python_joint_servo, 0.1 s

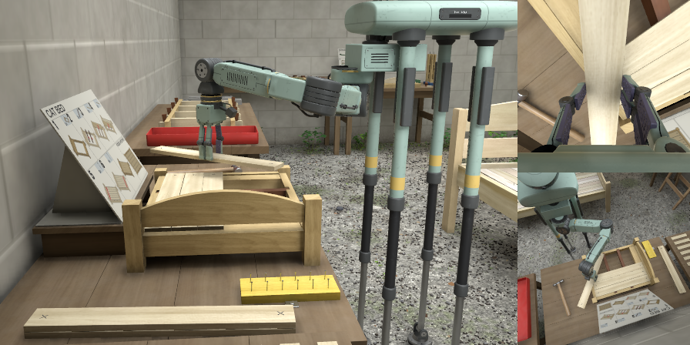R joints -68 97 79 110 -100 -98 -8, 675 104 153, 0 0 -100, 57 82 0, 56. Torso joints 594. Base. Camera 647 1587 489, -7 -96 -26, -100 8 -1
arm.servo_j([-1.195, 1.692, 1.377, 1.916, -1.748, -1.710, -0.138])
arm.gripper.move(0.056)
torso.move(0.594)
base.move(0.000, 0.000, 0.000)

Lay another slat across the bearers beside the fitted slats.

arm.servo_j([-1.259, 1.679, 1.368, 1.924, -1.742, -1.721, 0.085])
arm.gripper.move(0.045)
torso.move(0.596)
